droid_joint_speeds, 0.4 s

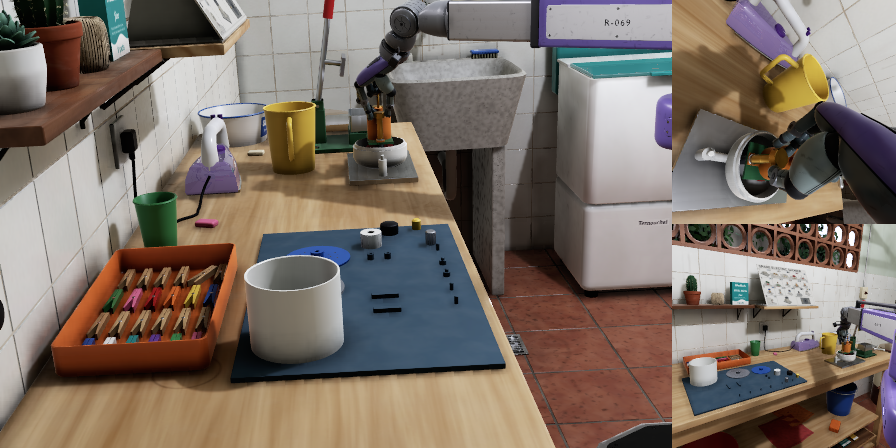R joints 63 90 153 -11 -56 -10, 358 -666 144, -27 -9 -96, 56 -83 -8, 21, tips 14 28 122, 25 65 123, 6 63 122, -8 30 73, -16 30 63. Torso joints 687. Base. Camera 1371 894 513, -47 -82 -32, -86 51 -6

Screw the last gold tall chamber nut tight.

[0.28, 0.00, 0.041, 1.34, -0.35, -2.38, 0.78, 0.000, 0.000, 0.000, 0.000, 0.000, 0.000, 0.000, 0.000, 0.000, 0.000, 0.000, 0.000, 0.000, 0.000, 0.000, 0.000, 0.000, 0.000, 0.000]
